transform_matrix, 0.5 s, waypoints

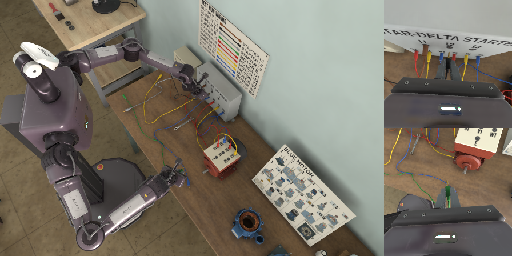R 511 -215 205, 35 44 -82, 78 -62 0, 11. L 708 247 158, 46 25 -85, 48 -88 0, 11. Base. Camera 503 -709 1520, 6 48 -87, 99 -13 0
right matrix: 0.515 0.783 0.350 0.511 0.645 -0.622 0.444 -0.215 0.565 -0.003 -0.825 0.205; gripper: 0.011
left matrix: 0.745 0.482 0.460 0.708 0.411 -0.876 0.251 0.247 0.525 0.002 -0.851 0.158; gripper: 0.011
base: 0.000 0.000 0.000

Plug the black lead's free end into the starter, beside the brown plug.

right matrix: 0.513 0.785 0.347 0.511 0.648 -0.619 0.443 -0.214 0.563 -0.003 -0.827 0.205; gripper: 0.000
left matrix: 0.745 0.474 0.469 0.724 0.401 -0.880 0.253 0.256 0.533 0.000 -0.846 0.159; gripper: 0.000
